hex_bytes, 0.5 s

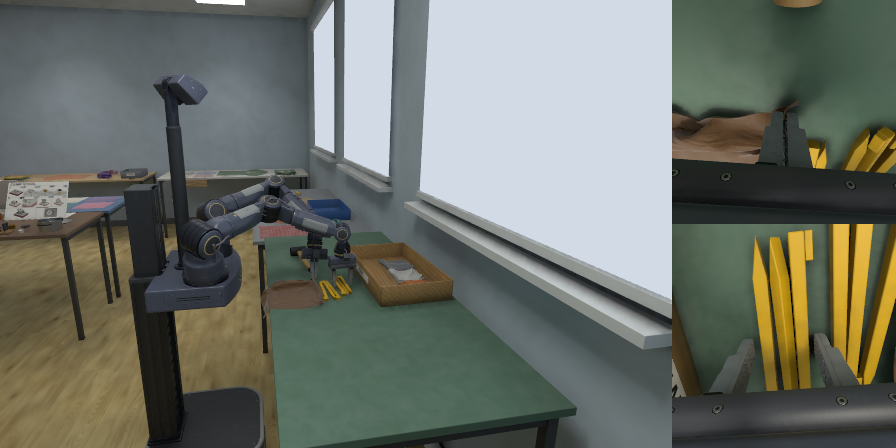R 26 670 1603, 0 100 0, -96 0 -27, 57. L -98 667 1676, -3 94 -35, 97 10 20, 2. Base. Camera 688, 0 25 97, 100 0 0

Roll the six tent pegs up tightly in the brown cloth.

7FE80181A800800800859800800800800800800FFF800800800
